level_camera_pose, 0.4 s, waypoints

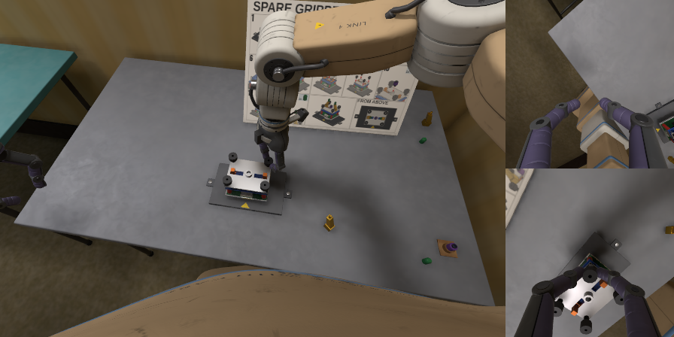R 43 514 319, 1 100 1, 48 0 -88, 15, tips 0 -16 146, 0 17 147. L -420 405 185, 0 100 0, 67 0 74, 29, tips 0 23 146, 0 -22 146. Base. Head -5 60. Camera 624, 0 87 50, 100 0 0
R511629330501600501548500412015t500500500i500500500 L395601296500600500567500574029t500500500i500500500 B500500500 E500500

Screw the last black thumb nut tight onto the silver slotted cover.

R510628329500600501454501411001t500517492i500475489
